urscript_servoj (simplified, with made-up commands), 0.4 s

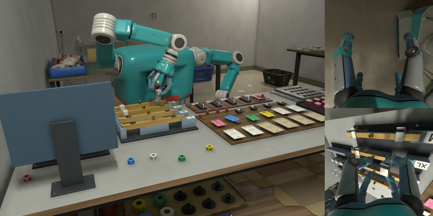R joints 127 47 -98 106 120 -102 41, 393 -183 946, -8 -46 -88, 82 48 -33, 41, tips 0 -27 123, 28 0 123, 0 28 123, -27 0 123. L joints -6 84 -51 134 -147 55 8, 147 399 544, 0 0 -100, 55 -83 0, 126, tips 0 73 123, 73 0 123, 0 -73 123, -73 0 123. Torso joints 283. Base. Camera 1358 -677 1241, -83 45 -33, 49 87 -4
right: servoj([2.2192, 0.8283, -1.7191, 1.8470, 2.0884, -1.7732, 0.7173])
right: rq_move(171)
right: set_thumb([0.000, -0.027, 0.123])
right: set_index([0.028, 0.000, 0.123])
right: set_middle([0.000, 0.028, 0.123])
right: set_ring([-0.027, 0.000, 0.123])
left: servoj([-0.1130, 1.4691, -0.8940, 2.3439, -2.5738, 0.9607, 0.1350])
left: rq_move(0)
left: set_thumb([0.000, 0.073, 0.123])
left: set_index([0.073, 0.000, 0.123])
left: set_middle([0.000, -0.073, 0.123])
left: set_ring([-0.073, 0.000, 0.123])
set_torso([0.283])
set_base([0.000, 0.000, 0.0000])

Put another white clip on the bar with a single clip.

right: servoj([2.1510, 0.7789, -1.7381, 1.8483, 2.0304, -1.7095, 0.7531])
right: rq_move(179)
right: set_thumb([0.000, -0.027, 0.124])
right: set_index([0.024, 0.000, 0.122])
right: set_middle([0.000, 0.024, 0.122])
left: servoj([-0.1135, 1.4695, -0.8939, 2.3437, -2.5734, 0.9599, 0.1348])
set_base([0.000, 0.000, -0.0001])
